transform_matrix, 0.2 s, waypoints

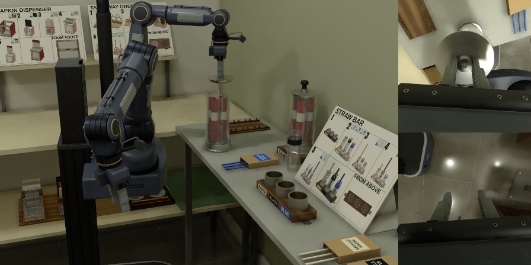R 0 -645 156, 16 8 -98, 42 -91 0, 46. L 420 136 310, 1 0 -100, -24 -97 0, 25. Base. Camera 14 -1926 799, 14 93 -33, 99 -15 0
right matrix: 0.894 0.418 0.159 0.000 0.412 -0.908 0.076 -0.645 0.176 -0.002 -0.984 0.156; gripper: 0.046
left matrix: 0.970 -0.242 0.006 0.420 -0.242 -0.970 0.001 0.136 0.006 -0.002 -1.000 0.310; gripper: 0.025
base: 0.000 0.000 0.000

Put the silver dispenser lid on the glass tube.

right matrix: 0.894 0.418 0.159 0.000 0.411 -0.908 0.076 -0.645 0.176 -0.002 -0.984 0.156
left matrix: 0.970 -0.242 -0.003 0.406 -0.242 -0.970 0.002 0.117 -0.003 -0.001 -1.000 0.299; gripper: 0.000
